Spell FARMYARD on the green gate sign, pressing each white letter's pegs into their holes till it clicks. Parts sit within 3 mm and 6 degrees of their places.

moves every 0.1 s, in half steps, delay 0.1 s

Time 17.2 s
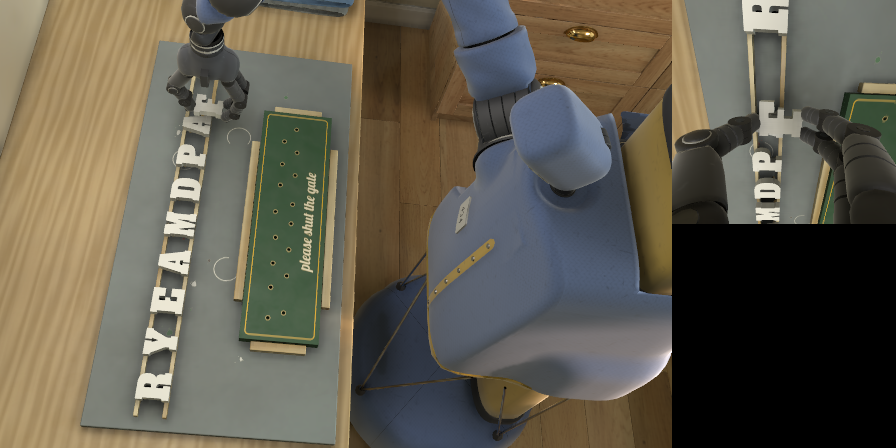C561 R482798467503600501600497494049t500459677i515530678m485531678e554685543

R540498397e470492458
R540498397e468490457
R540498397e468490455
R540500397e465492451
R540500397e465492448
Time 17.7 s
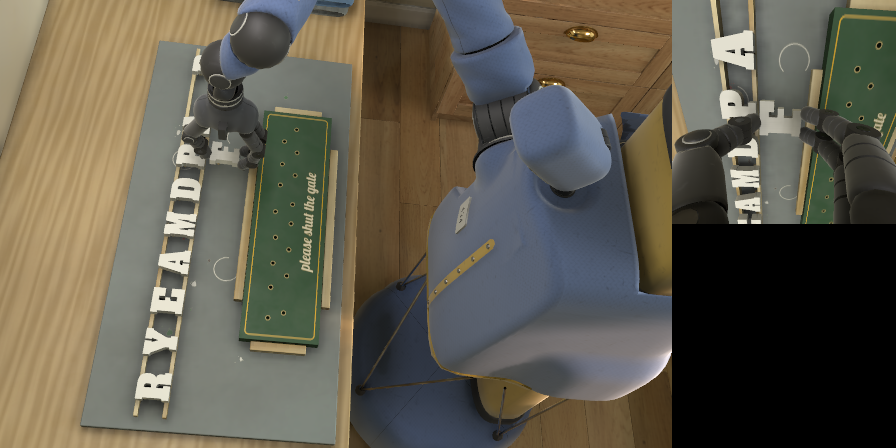C561 R492798439503600501600497494049t500459676i515530678m485531678e546681528

R539498394e465492444
R541498395e467494442
R541500395497498501500e467496437
R540498397e468494436
R540498397e469496431
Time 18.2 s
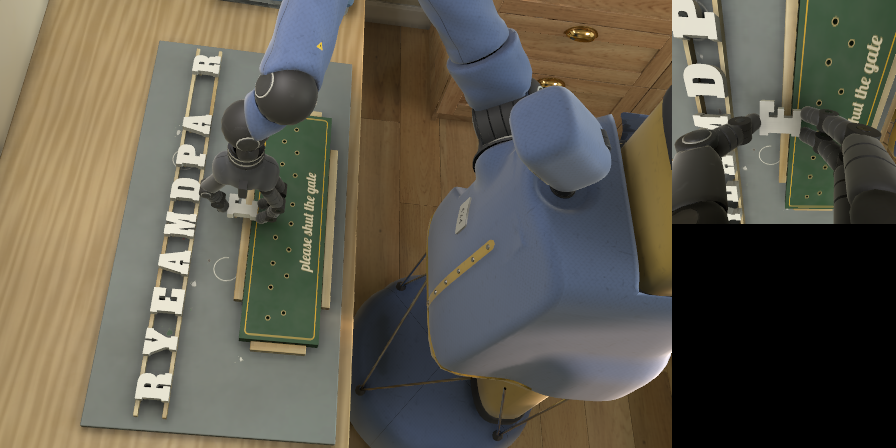C561 R503798409502600501600498495049t500459676i515530678m485530678e537677509

R538498396497500498500e469498427
R538500396e470500425
R540500397e473500422
R540500399e476500420
R537502404
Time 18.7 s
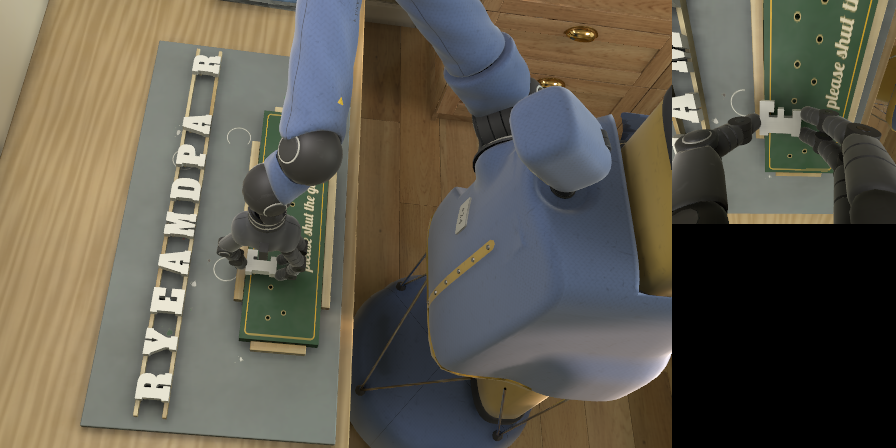C561 R512798384503600501600497495049t500459676i515530678m485530678e530675486

R534508417
R525514437
R516518458
R509516479
R504512493
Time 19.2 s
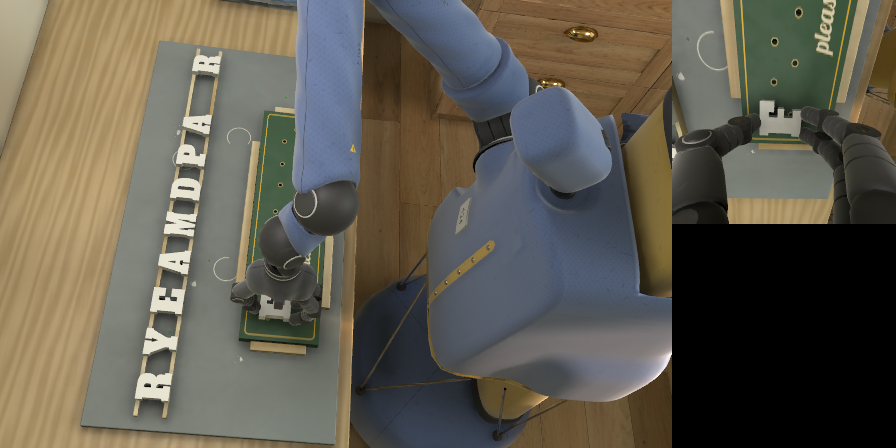C561 R517803369503600500600497495049t500459676i515530678m485530678e525677472

hold
hold
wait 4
R501500498
hold
hold
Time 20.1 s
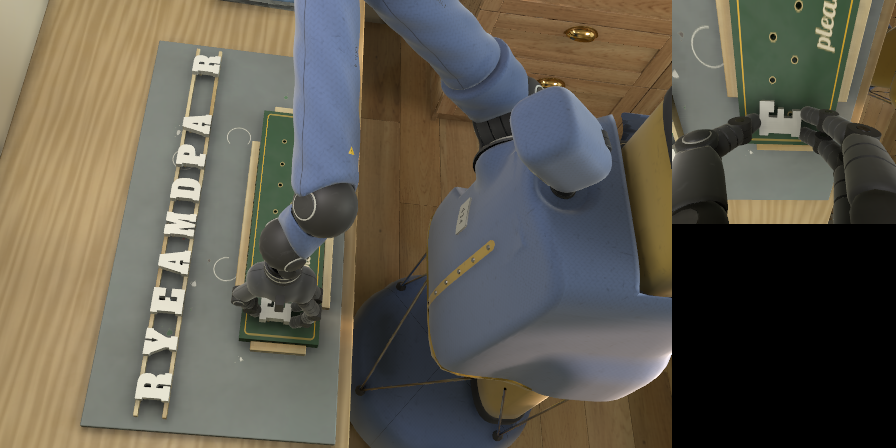C561 R517803369503600500600497495049t500459676i515530678m485530678e525678473

R501496498507498500500
R500494500513498502500e520478456
R501494498512498503500
R504494498509498501500
R501498498506500502500
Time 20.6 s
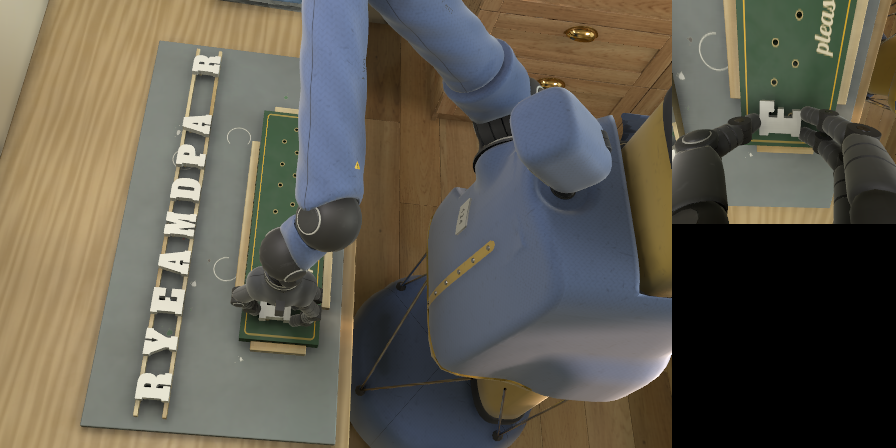C561 R517802369502600508600498497049t500459677i515530678m485530678e528674465

R500504500
R501504498
R501504498
R501508498
R503512499
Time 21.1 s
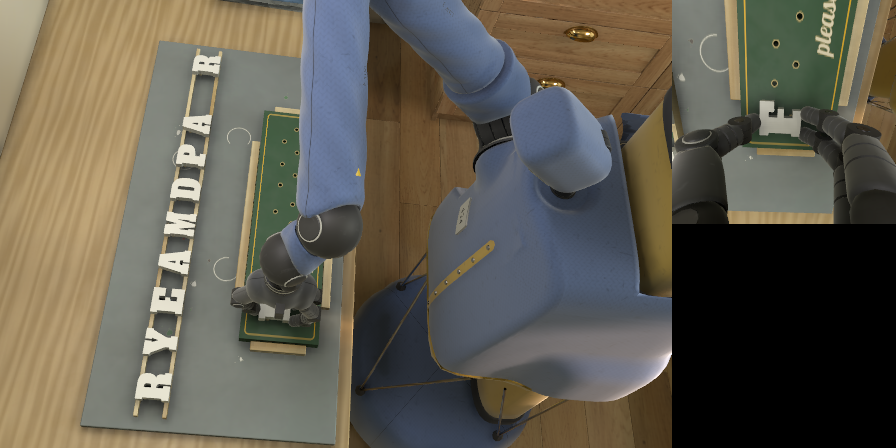C561 R517804370502600509600499496049t500459677i515530678m485530678e528674464

hold
R501508498
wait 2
R502510497t500505499i500496499m500496499
Rt500499500i500499500m500499500
Rt500498500i500502500m500501500
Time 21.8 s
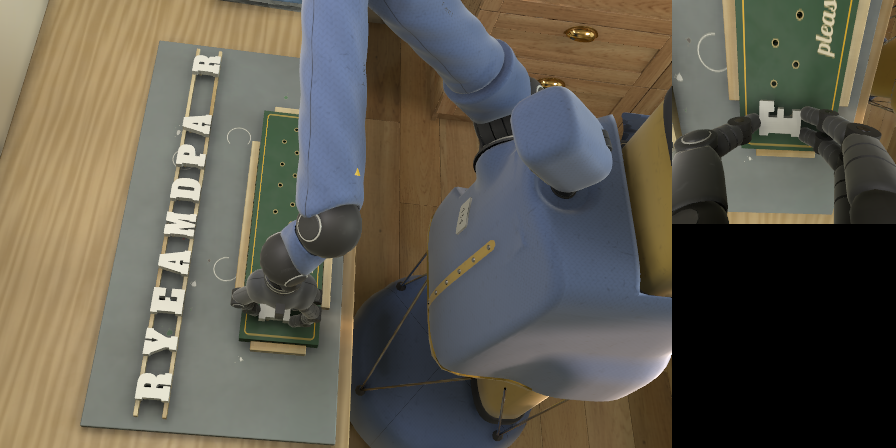C561 R517804370502600509600499496050t500458676i515531678m485530677e527675464

Rt500497500i500503500m500503500
Rt500496500i500504500m500505501
R501506498t500491500i500512500m500514501
R501496498t500487501i500513500m500520502
R498486499t500488501i500511500m500522502
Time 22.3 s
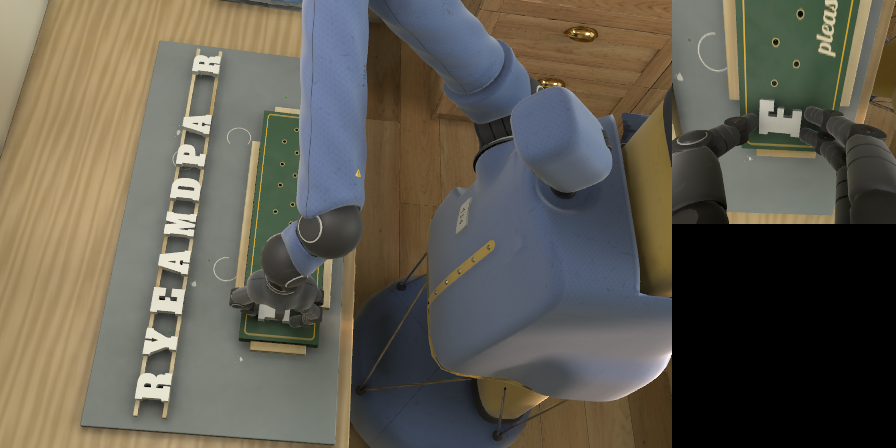C561 R517804369502600509600499496067t500450676i515541678m485539677e527675464

R482480502497500498500t500496500m500518501
R465482503491500499500t500504500m500503500
R455492506488502499500t500507500m500496500
R455498503488502499500m500493500e486516536
R468504501
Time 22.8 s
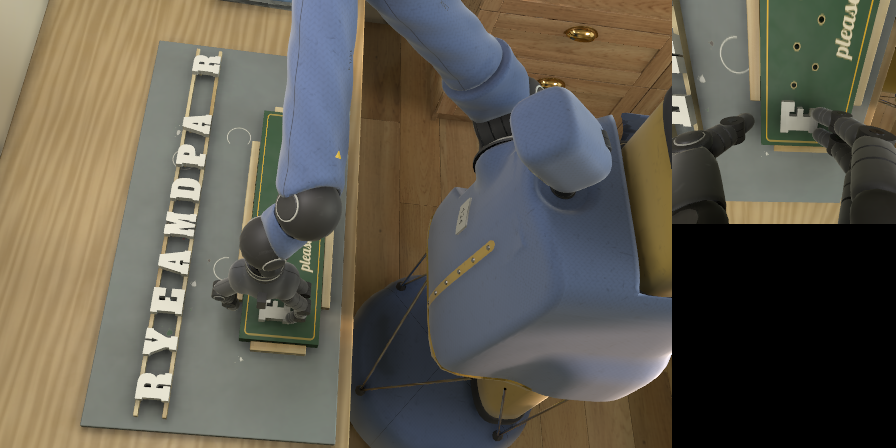C561 R508801371503600501600497496079t500451677i515548678m485555678e526677472

R484514499497502501500m500491500
R491520499499502502500i500497501m500485500
R493528500i500495501m500482499
R496532499i500493502m500479499
R496536499m500476498
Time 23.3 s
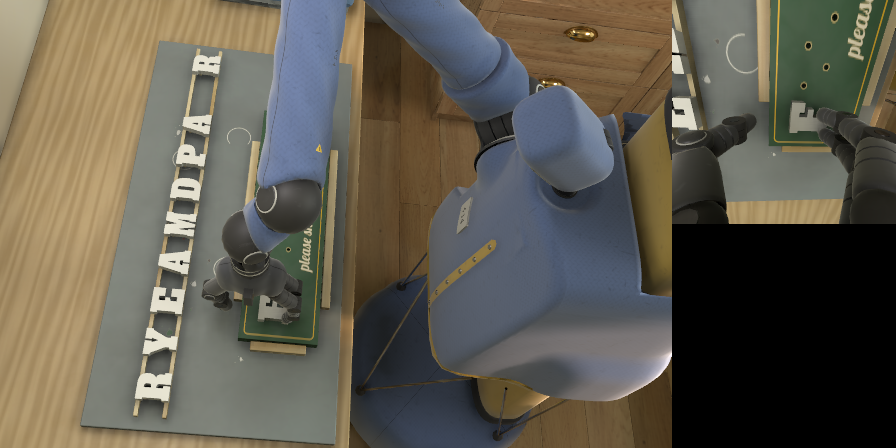C561 R506803371508600500600492496082t500451677i515552676m485560678e523680473

R496534499i500491503m500474498
Ri500490504m500472498
R496532499i500490504m500470497
Ri500489504m500467496
Ri500489505m500465496
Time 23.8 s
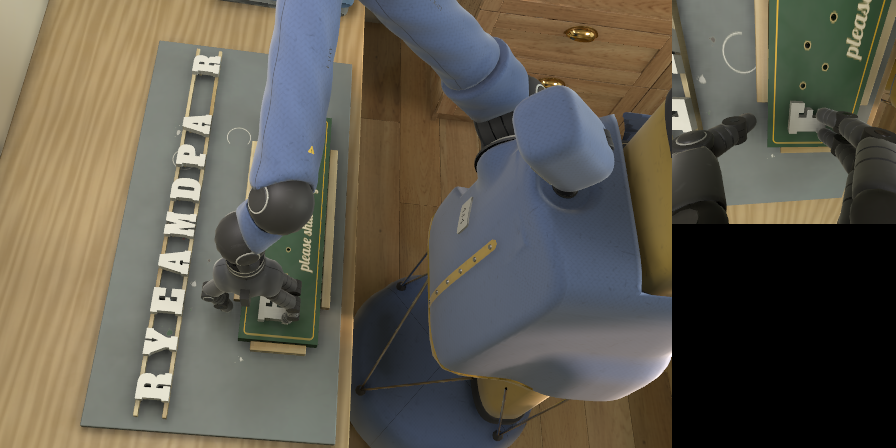C561 R506803371511599500599489496081t500451677i515551676m485559678e522681473

Ri500488505m500464495
Ri500488505m500462494
Ri500488505m500461493
R493524500m500459492
R490512501i500488506m500458492
R478496507i500488505m500457491
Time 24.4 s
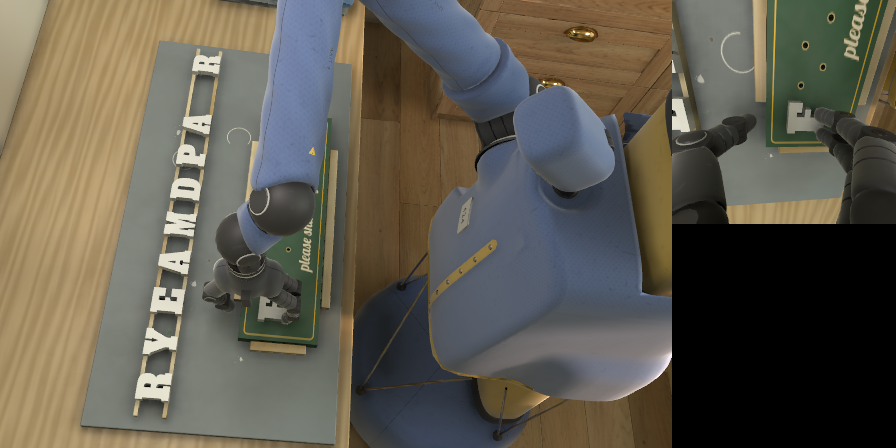C561 R507802371510600501599490496075t500452677i515548678m485550678e523680473

R465480517m500462491
R451470530i500483500m500513503e526478527
R435466541i500498498m500528507e523480527
R421478546i500507497m500528506e509492525
R412492550i500509497m500516502
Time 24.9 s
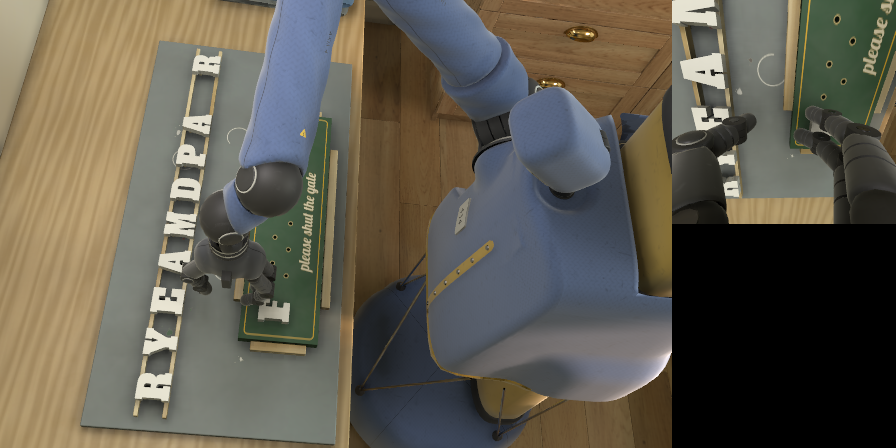C561 R493796379504600500600496495064t500452677i515539681m485536677e527677479

R412500550m500507501
R419504547
R437506537
R456512526
R478514512e493506496
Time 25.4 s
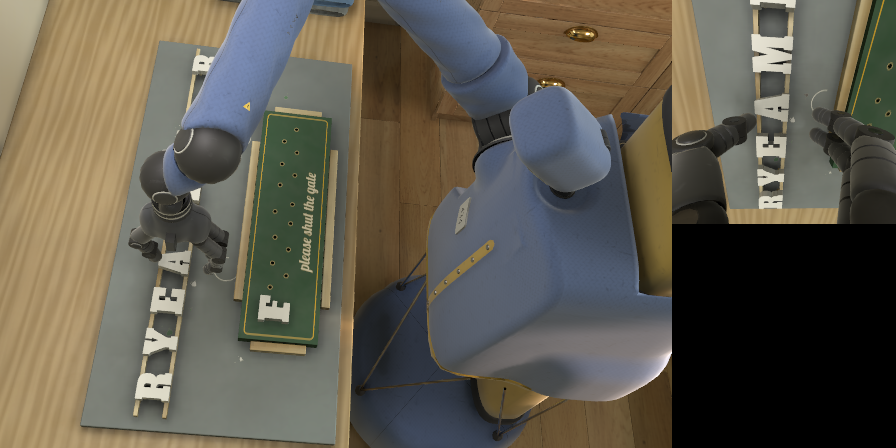C561 R471798392504600499600496495073t500452677i515547678m485547678e525680484

R491512503e497504493
Re495504497
hold
R501500498
hold
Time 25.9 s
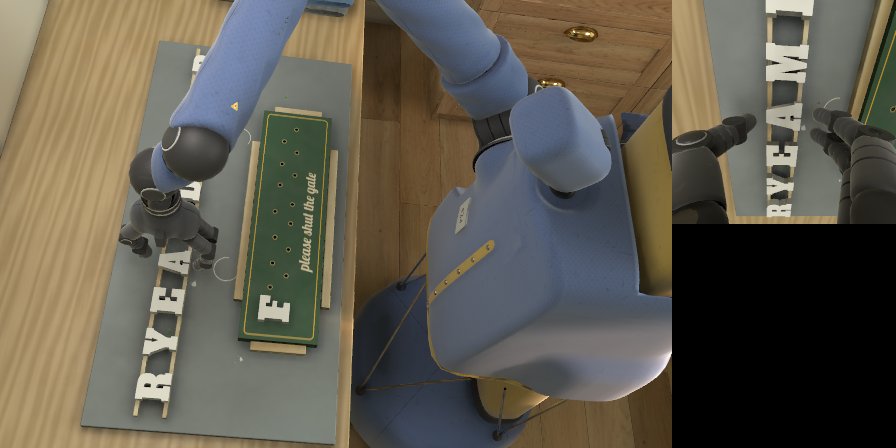C561 R470800393503600500600497495073t500452677i515547678m485547678e524680483

hold
hold
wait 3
R503510499t500505500i500495500m500495500
R504524498
R502528497t500505500i500495500m500495500
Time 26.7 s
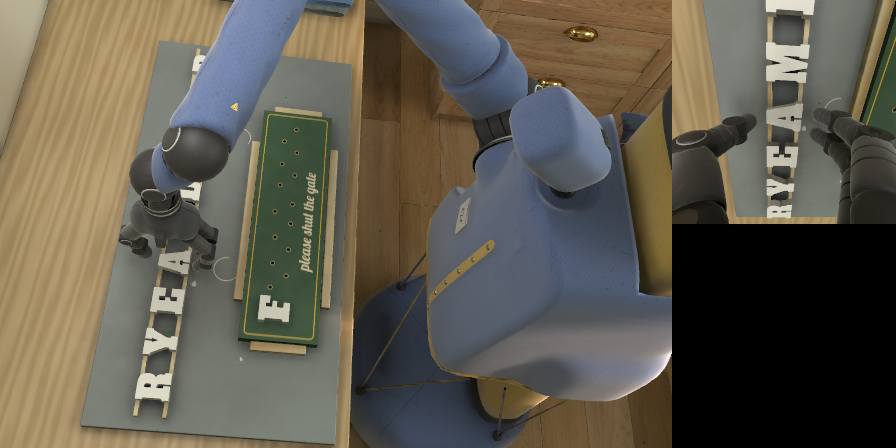C561 R470803393503600500600497495066t500455677i515544678m485544678e523681483

R502522497t500505500i500495500m500495500
R501514498t500505500i500495500m500495500
R501506498t500505500i500495500m500495500
R501502498t500505500i500495500m500495500
Rt500505500i500494500m500494500
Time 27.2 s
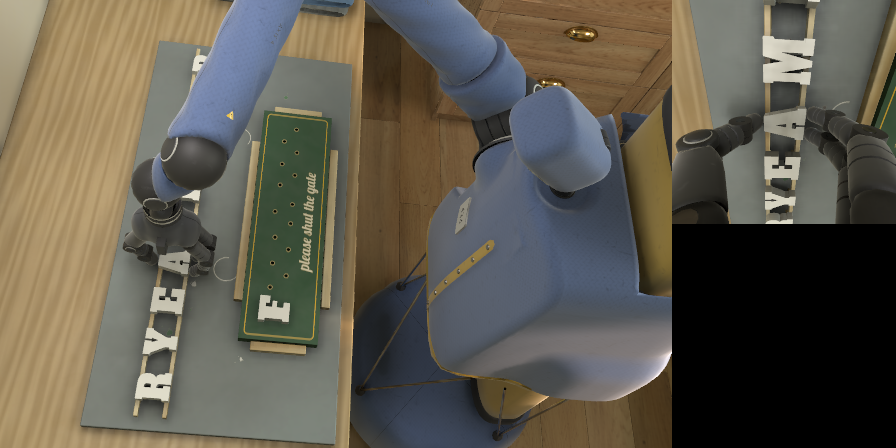C561 R470806392503600500600497495053t500462677i515537678m485537678e521684483

Rt500501500i500494500m500494500
Rt500503499i500498499m500498499
Rt500507498i500496498m500496498
Rt500512497i500494498m500494498
R503496499
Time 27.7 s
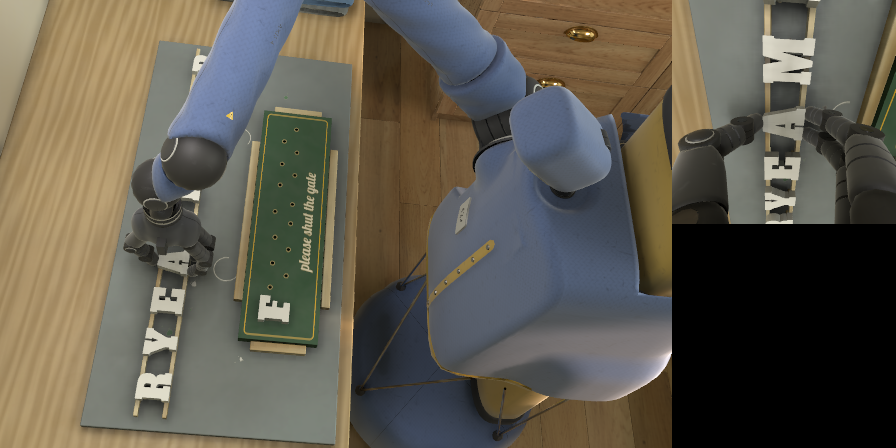C561 R470807392503600500600497495050t500463676i515535678m485536678e521684483

R504486498i500493499m500493499
R507476497
R518464495
R535458494
R560462489e526476508
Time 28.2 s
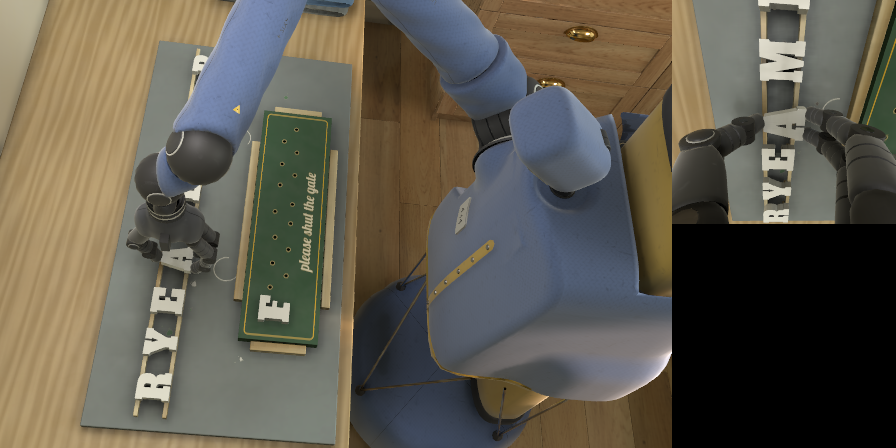C561 R473800392503600500600497495049t500464676i515535678m485536678e525680485

R581474486e526478512
R594486485e519486515
R596494485e512492515
R596498485e508494513
R596500485
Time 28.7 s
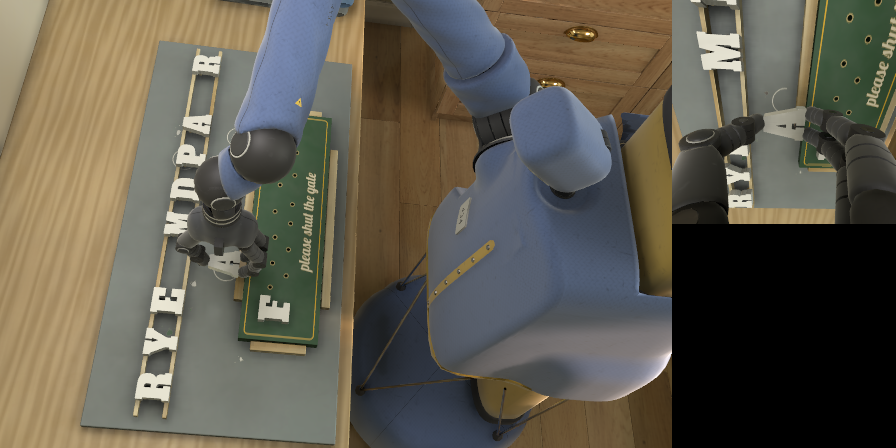C561 R497796388502600500600498495049t500464676i515535678m485536678e531675488

R591504486
R581508486
R560514489e496504499
R539520492
R519516496
